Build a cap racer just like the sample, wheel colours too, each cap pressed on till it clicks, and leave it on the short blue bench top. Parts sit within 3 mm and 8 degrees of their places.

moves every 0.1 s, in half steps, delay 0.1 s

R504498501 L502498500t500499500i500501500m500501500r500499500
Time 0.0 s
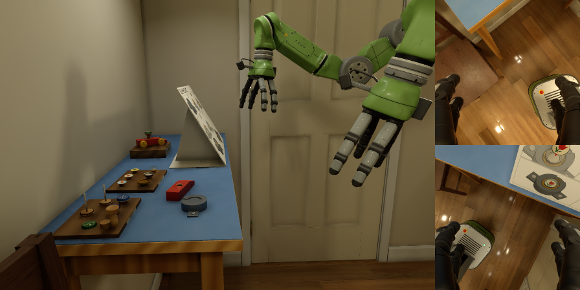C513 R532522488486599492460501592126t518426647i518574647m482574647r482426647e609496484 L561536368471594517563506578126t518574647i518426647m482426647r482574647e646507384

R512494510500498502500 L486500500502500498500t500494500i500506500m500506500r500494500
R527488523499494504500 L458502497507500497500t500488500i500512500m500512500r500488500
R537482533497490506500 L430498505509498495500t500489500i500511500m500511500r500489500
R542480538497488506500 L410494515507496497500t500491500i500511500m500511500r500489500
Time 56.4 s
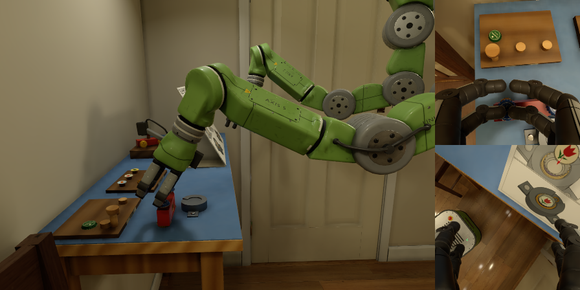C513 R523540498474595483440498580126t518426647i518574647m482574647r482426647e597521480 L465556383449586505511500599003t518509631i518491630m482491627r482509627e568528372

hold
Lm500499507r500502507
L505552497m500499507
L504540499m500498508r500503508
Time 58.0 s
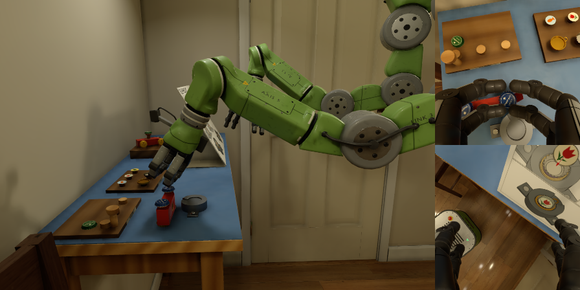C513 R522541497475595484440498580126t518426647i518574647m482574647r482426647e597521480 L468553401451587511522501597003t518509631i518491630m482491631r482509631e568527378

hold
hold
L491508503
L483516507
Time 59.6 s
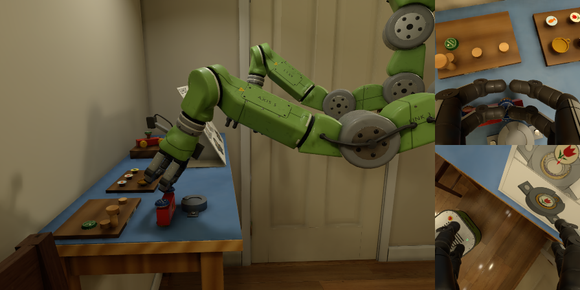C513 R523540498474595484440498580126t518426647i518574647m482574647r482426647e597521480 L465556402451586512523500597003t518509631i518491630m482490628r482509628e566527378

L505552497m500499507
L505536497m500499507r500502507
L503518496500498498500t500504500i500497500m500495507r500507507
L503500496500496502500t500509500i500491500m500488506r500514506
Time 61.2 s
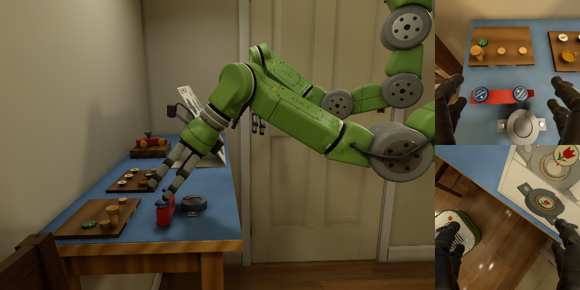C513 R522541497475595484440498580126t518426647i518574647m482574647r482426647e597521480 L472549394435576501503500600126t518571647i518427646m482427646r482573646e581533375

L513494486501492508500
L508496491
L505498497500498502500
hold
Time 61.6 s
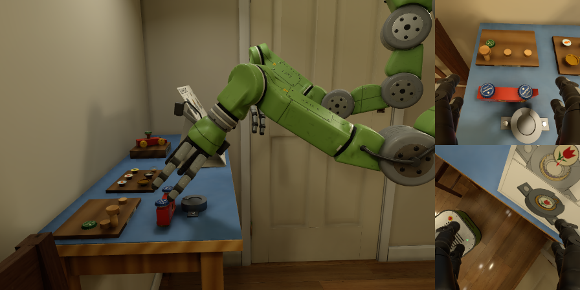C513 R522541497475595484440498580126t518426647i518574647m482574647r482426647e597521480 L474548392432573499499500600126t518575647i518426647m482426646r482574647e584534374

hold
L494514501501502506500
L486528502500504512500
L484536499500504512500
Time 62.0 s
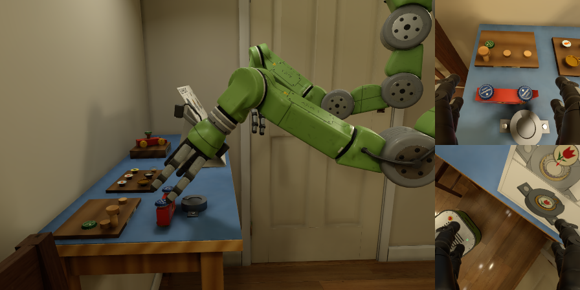C513 R522541497475595484440498580126t518426647i518574647m482574647r482426647e597521480 L472551393429570500500500600126t518575647i518426647m482426646r482574647e586536374

L484534499500502510500
L488530500
L492524501t500497500i500503500m500503500r500497500
L496516499t500491500i500509500m500509500r500491500
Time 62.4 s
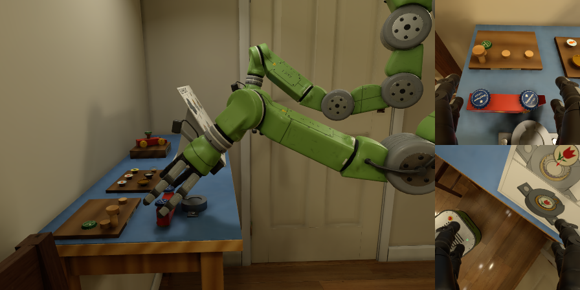C513 R522541497475595484440498580126t518426647i518574647m482574647r482426647e597521480 L469558393426567501501500600126t518574647i518427647m482427647r482573647e587538374

L498506500t500491501i500505501m500505501r500495501
Lt500489503i500516504m500516504r500484504
Lt500502500i500501500m500501500r500499500
Lt500501499i500501499m500497499r500504499
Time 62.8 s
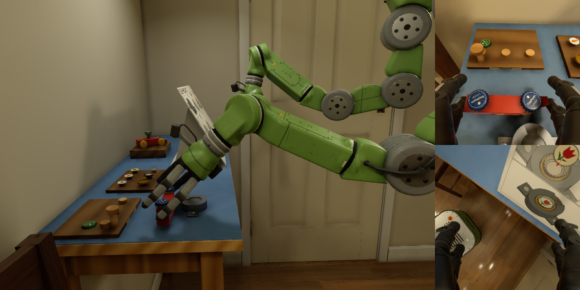C513 R522541497475595484440498580126t518426647i518574647m482574647r482426647e597521480 L468558393426567501501500600108t518563649i518439649m482435648r482565648e586538374

Lt500501498
Lt500497499i500501498
Lt500488502i500517502m500520503r500480503
Lt500472501i500541500m500545501r500454501
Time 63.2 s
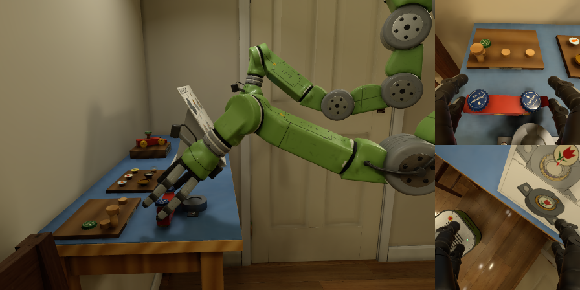C513 R522541497475595484440498580126t518426647i518574647m482574647r482426647e597521480 L468558393426567501501500600109t518563647i518438647m482432647r482569647e586538374

Lt500501500i500502500m500501500r500499500
Lt500495500i500511499m500523503r500478503
Lt500516498i500476498m500502499r500498499
Li500482498r500497498
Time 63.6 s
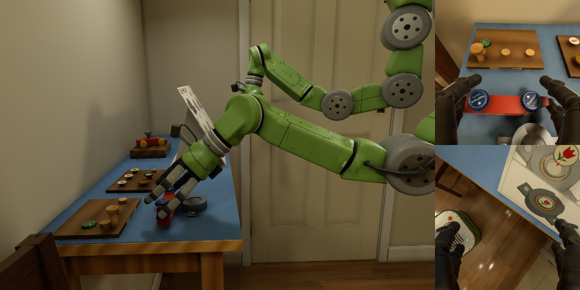C513 R522541497475595484440498580126t518426647i518574647m482574647r482426647e597521480 L468558393426567501501500600082t518553649i518455649m482436647r482565648e586538374

Lm500503498
Lr500495499
Lm500505500
Lr500494501
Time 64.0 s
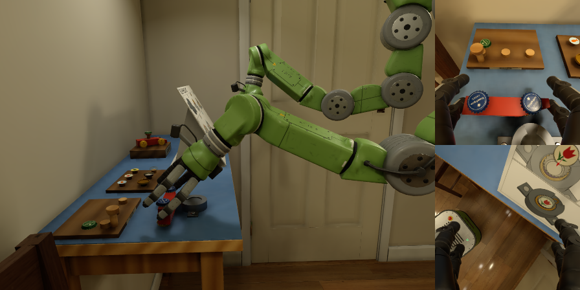C513 R522541497475595484440498580126t518426647i518574647m482574647r482426647e597521480 L468558393426567501501500600108t518562647i518438647m482435645r482565645e586538374

Lm500506502
Lm500507502r500494502
Lr500493502
Lm500508502
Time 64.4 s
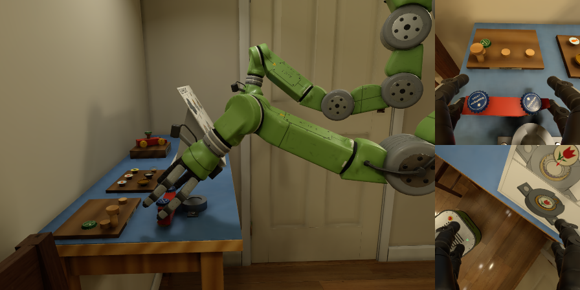C513 R522541497475595484440498580126t518426647i518574647m482574647r482426647e597521480 L468558393426567501501500600109t518563647i518438647m482435645r482565645e586538374

Lm500508502r500492502
Lr500491503
Lm500509503
Lr500490503
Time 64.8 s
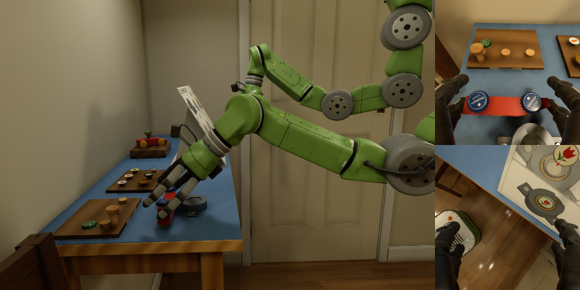C513 R522541497475595484440498580126t518426647i518574647m482574647r482426647e597521480 L468558393426567501501500600109t518563647i518438647m482435646r482565646e586538374

Lm500510502
Lm500511502r500490502
Lr500489502
Lm500511502
Lm500512502
Lr500488502
hold
Lm500513502r500487502
hold
Lm500514502r500486502
hold
hold
Lm500515502r500485502
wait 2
Lm500516502r500484502
hold
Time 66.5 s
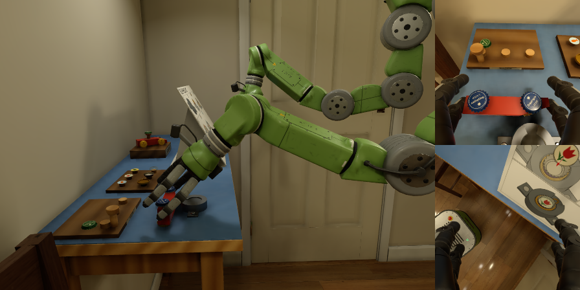C513 R522541497475595484440498580126t518426647i518574647m482574647r482426647e597521480 L468558393426567501501500600109t518563647i518438647m482436646r482564646e586538374

Lr500483502
Lm500517502
Lr500483502
Lm500518502
L500498498501500496500r500482502
L498496498500500488500
L492494499500500478500m500518502
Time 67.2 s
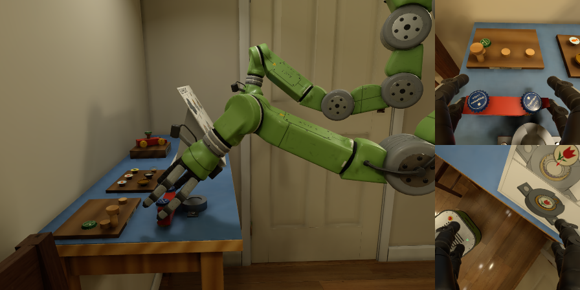C513 R522541497475595484440498580126t518426647i518574647m482574647r482426647e597521480 L468559393428569501501500600109t518563647i518438647m482436646r482564646e584537374

L488494500499500469500m500519502r500481502
L488496500500500465500
L490496500500500465500r500480502
L492498499500500465500m500520502
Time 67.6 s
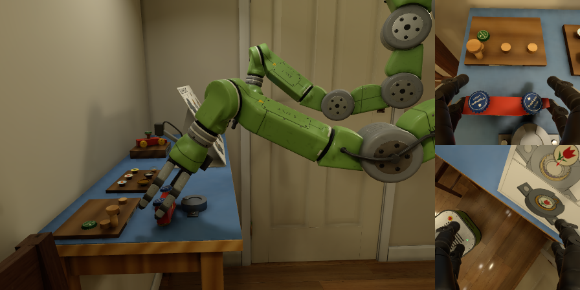C513 R522541497475595484440498580126t518426647i518574647m482574647r482426647e597521480 L466559393445583501501500600109t518563647i518438647m482436646r482564646e571529376

L492500499499500467500
L492500499500500476500m500521502r500480502
L492500499501500484500r500479502
L490502498500500490500m500521502
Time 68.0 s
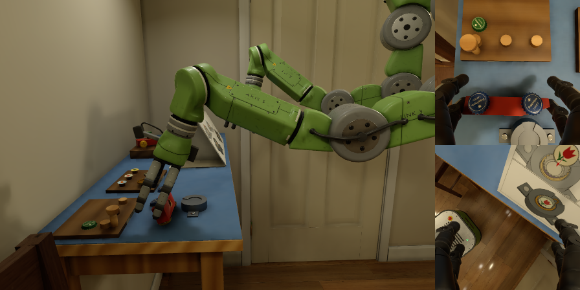C513 R522541497475595484440498580126t518426647i518574647m482574647r482426647e597521480 L464559393463593500501500600109t518563647i518438647m482436646r482564646e560522378

L486504500r500478502
L482504499m500522502
L482508499
L484512499r500477502
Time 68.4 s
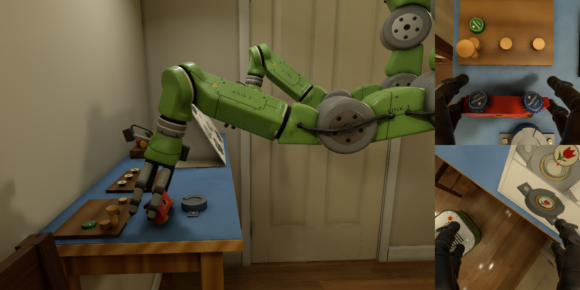C513 R522541497475595484440498580126t518426647i518574647m482574647r482426647e597521480 L461560393466594500501500600109t518563647i518438647m482436646r482564646e555519378

L486514500m500523503
L488512500
L492514501
L494508501m500523503r500477503
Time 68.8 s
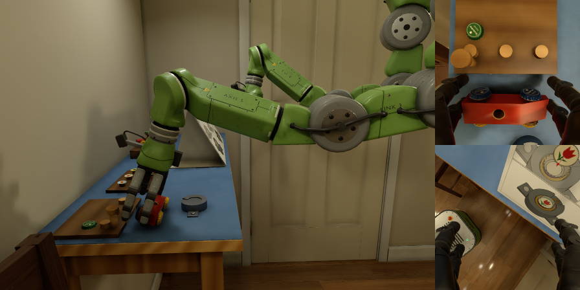C513 R522541497475595484440498580126t518426647i518574647m482574647r482426647e597521480 L457564393466594500501500600109t518563647i518438647m482436646r482563646e553519378

Lm500523503
hold
Lm500523503
Lt500501500i500498500m500499500r500501500
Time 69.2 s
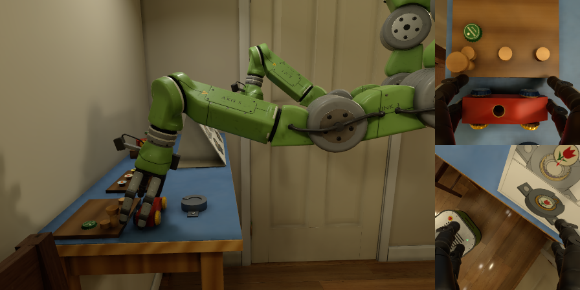C513 R522541497475595484440498580126t518426647i518574647m482574647r482426647e597521480 L457565393466594500501500600109t518563647i518438647m482436647r482563646e553519378

Lt500507500i500493500m500493500r500507500
Lt500511500i500488500m500487500r500513500
Lm500489500r500512500
Lm500496500r500504500
Lm500502501r500498501
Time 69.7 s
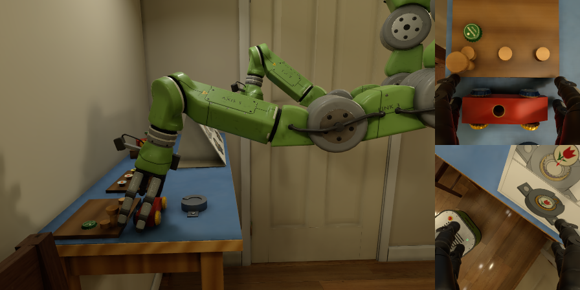C513 R522541497475595484440498580126t518426647i518574647m482574647r482426647e597521480 L457565393466594500501500600126t518574647i518425647m482424647r482576646e553519378

Lm500503500
Lr500499500
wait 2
L506482499500500502500
L512460498t500499500i500502500m500502500r500499500
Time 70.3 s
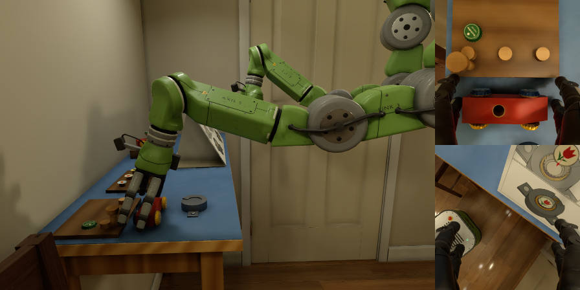C513 R522541497475595484440498580126t518426647i518574647m482574647r482426647e597521480 L457563393465594500501500600126t518574647i518426647m482426646r482574647e554519378

L507456495501502504500t500493500i500507500m500507500r500493500
L496468489501502506500t500488500i500512500m500512500r500488500
L487480484501502508500t500489500i500511500m500512500r500489500
L481486481501502508500t500492499i500510499m500511499r500490499
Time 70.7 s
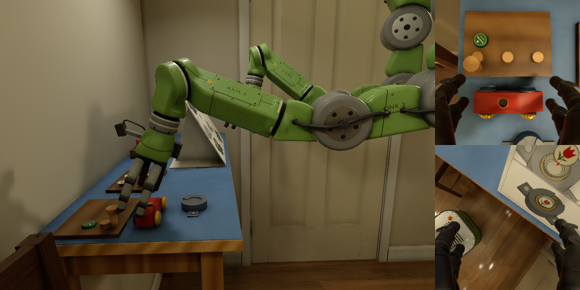C513 R522541497475595484440498580126t518426647i518574647m482574647r482426647e597521480 L456556391461592501502500600109t518562647i518438647m482438647r482563647e554518377

L481492479501502508500t500494500i500510500m500512500r500490500
L483492479501502508500t500495500i500510500m500512500r500489500
L483490481500502510500t500494500i500511500m500513498r500488500
L483490481500502510500t500493500i500511498m500512493r500489498
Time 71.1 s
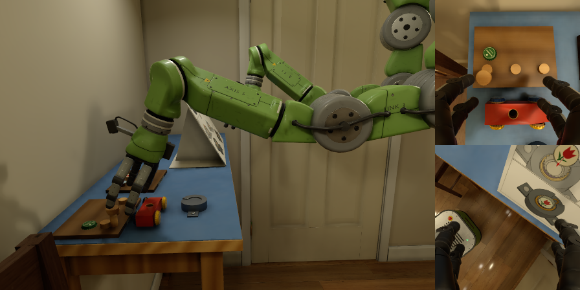C513 R522541497475595484440498580126t518426647i518574647m482574647r482426647e597521480 L452555387457590502504500600092t518556647i518448647m482451646r482551647e554519376

L483492479501502508500t500492500i500511493m500513487r500489492
L483492479501502508500t500491500i500512487m500512487r500488486
L481490479500502510500t500491496i500512486m500511491r500489486
L481490481500500510500t500491492i500511491m500503496r500490492
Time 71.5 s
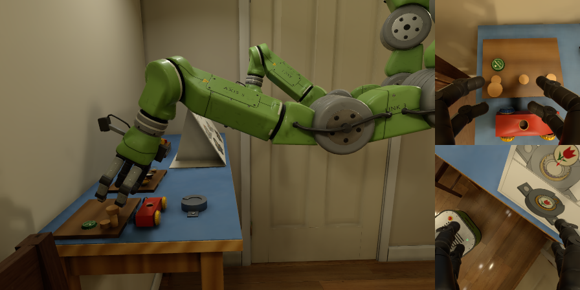C513 R522541497475595484440498580126t518426647i518574647m482574647r482426647e597521480 L447553382450587503505500600061t518544646i518467635m482470632r482533634e553519373

L483490481501500508500t500491489i500503496m500503499r500496497
L485492481501502508500t500488488i500502499m500502500r500497499
L490494486499502506500t500490492i500502500r500498500
Lt500495498i500503499m500502499r500497499
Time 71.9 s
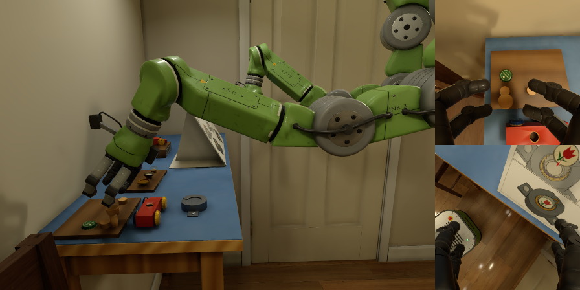C513 R522541497475595484440498580126t518426647i518574647m482574647r482426647e597521480 L443552378446584504506500600042t518529632i518472631m482473631r482528631e552519372

Lt500498503i500513495m500512495r500487495
Lt500506502i500501500m500501500r500499500
Lt500500497m500497501
Lt500492494i500501500m500501500r500499500
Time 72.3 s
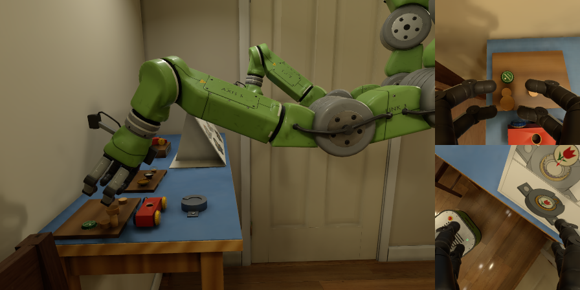C513 R522541497475595484440498580126t518426647i518574647m482574647r482426647e597521480 L443552378446584503506500600039t518531633i518476630m482476630r482524630e552519372

L500504500t500500498i500498501m500497501r500503501
L494518501t500501500m500498501r500502501
L492530501t500501501
L494530501i500498500r500502500
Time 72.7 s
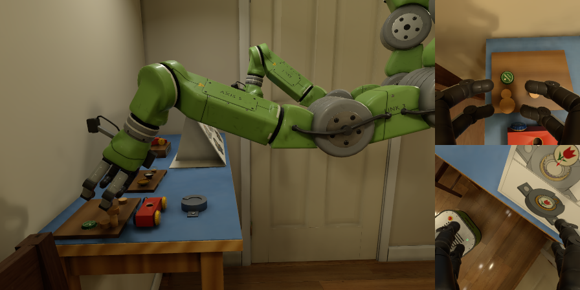C513 R522541497475595484440498580126t518426647i518574647m482574647r482426647e597521480 L442555379446584503506500600038t518528631i518475631m482474630r482525631e551520372

L498524502t500494500i500504500m500504500r500496500
L500512500t500489500i500510500m500510500r500490500
L502504498t500488500i500512500m500512500r500488500
Lt500491500i500507500m500507500r500493500
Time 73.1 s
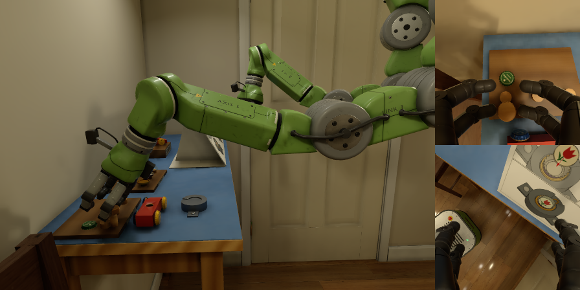C513 R522541497475595484440498580126t518426647i518574647m482574647r482426647e597521480 L441559379446584503506500600019t518517631i518482631m482482631r482518631e551521372

Lt500495500i500505500m500499500r500500499
Lt500504498i500504497m500506496r500493496
L502500500t500498495i500514491m500517490r500482490
Lt500490491i500523483m500527482r500473482
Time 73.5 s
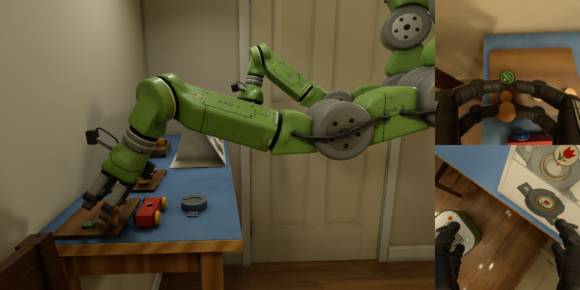C513 R522541497475595484440498580126t518426647i518574647m482574647r482426647e597521480 L441559379446584503506500600009t518515629i518490627m482483630r482517630e551521372

Lt500485490i500523482m500531477r500469477
Lt500491494i500513491m500530478r500471478
Lt500495498i500509496m500525485r500475484
Lt500499500i500504499m500520490r500480489
Lt500502501i500499501m500514493r500485493
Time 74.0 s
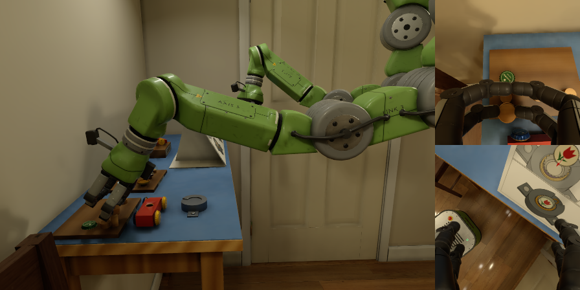C513 R522541497475595484440498580126t518426647i518574647m482574647r482426647e597521480 L441559379446584503506500600000t518510626i518498623m482484629r482516630e551521372

Lt500506502i500494503m500509496r500491496
Lt500509503i500488505m500503499r500497499
L502492500t500504502i500494503m500508497r500492497
L504474501t500496498i500505497m500516492r500484492
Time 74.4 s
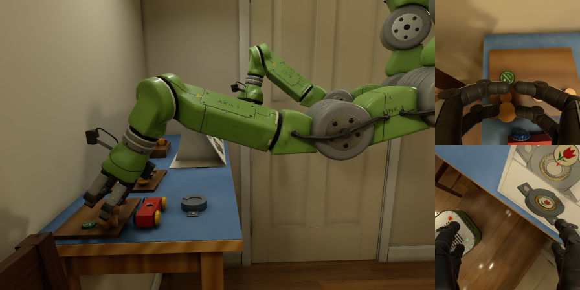C513 R522541497475595484440498580126t518426647i518574647m482574647r482426647e597521480 L441559379446584503506500600007t518516628i518493627m482483630r482517631e551521372

L515460505500502500500t500488493i500516489m500524485r500476484
L544462514502504500500t500487492i500518487m500527481r500473481
L571474522502506500500t500493496i500510493m500526483r500474482
L587486527500508500500t500497499i500506497m500522487r500477486
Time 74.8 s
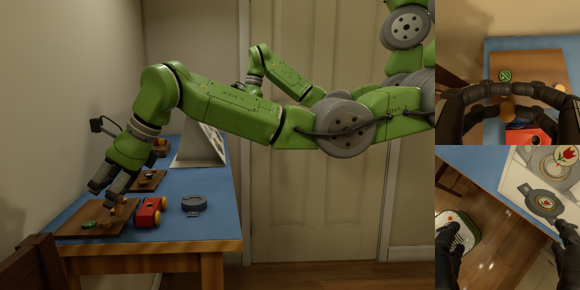C513 R522541497475595484440498580126t518426647i518574647m482574647r482426647e597521480 L447552381445584505508500600000t518511625i518498623m482484629r482516630e558522372

L589492527500508500500t500500501i500501500m500517491r500483491
L585494526500506498500t500504503i500496503m500511495r500488495
L573496522500504498500t500508504i500491505m500505498r500495498
L556498517500504498500t500508503i500490505m500504499r500496498
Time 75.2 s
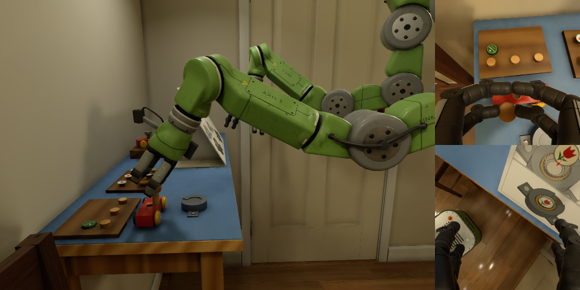C513 R522541497475595484440498580126t518426647i518574647m482574647r482426647e597521480 L464550386445583507513500599000t518512626i518497624m482484630r482517630e569527373

L538498513500504498500t500500499i500500499m500512495r500488494
L519498505t500491495i500511492m500520489r500480488
Lt500485491i500520485m500527481r500472481
Lt500490494i500514490
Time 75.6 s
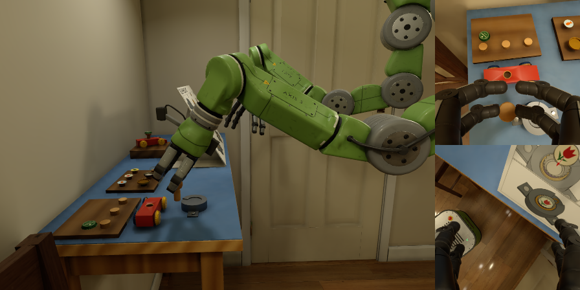C513 R522541497475595484440498580126t518426647i518574647m482574647r482426647e597521480 L472550389446584509515500599000t518512626i518497623m482484630r482517630e576528373

Lt500494497i500509495m500525483r500474483
Lt500498500i500504498m500520488r500480488
L496498501t500502502i500499501m500514493r500485492
L475500504t500506503i500494503m500509496r500491496
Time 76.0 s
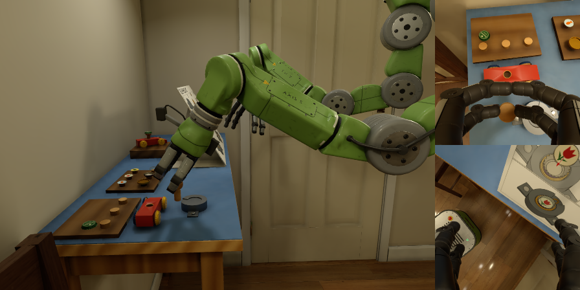C513 R522541497475595484440498580126t518426647i518574647m482574647r482426647e597521480 L471550389446584509515500599000t518511626i518498624m482484630r482517630e575528373

L454502507t500509504i500488506m500503499r500497499
L438504508t500504502i500494503m500508497r500492497
L438506508t500496498i500505497m500516492r500484492
L457506505t500488493i500517489m500524485r500476485
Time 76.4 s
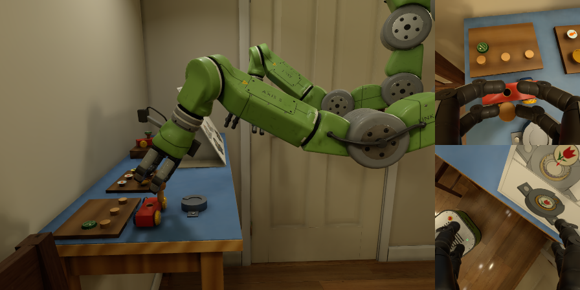C513 R522541497475595484440498580126t518426647i518574647m482574647r482426647e597521480 L461551390447584509515499599012t518518629i518490628m482483630r482517631e568526374

L477506502t500487492i500518487m500527482r500473481
L494508501t500493496i500510493m500525483r500474482
L500508500t500496499i500506497m500522486r500477486
L502512500t500500501i500501500m500517491r500483491
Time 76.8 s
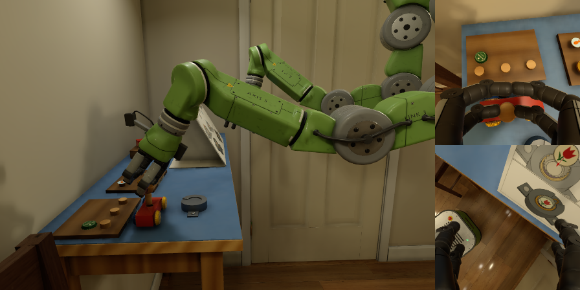C513 R522541497475595484440498580126t518426647i518574647m482574647r482426647e597521480 L456553391446584509515500599000t518511625i518498623m482484630r482516630e563524375

L502510498t500504503i500496503m500511495r500489495
Lt500508503i500490504m500505498r500495498
Lt500508503i500490505m500503499r500496499
L502498500t500500499i500499500m500511495r500488495
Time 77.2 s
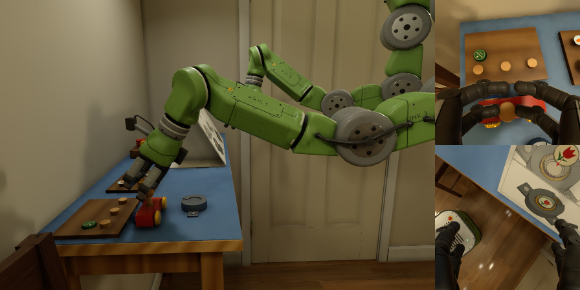C513 R522541497475595484440498580126t518426647i518574647m482574647r482426647e597521480 L456555391446584509515500599011t518518629i518491628m482483631r482517631e563525375

Lt500491496i500511493m500519489r500480489
L502500500t500485491i500520485m500528481r500473481
L502506500t500489494i500516489m500527481
L502510498t500495497i500509495m500525483r500475483
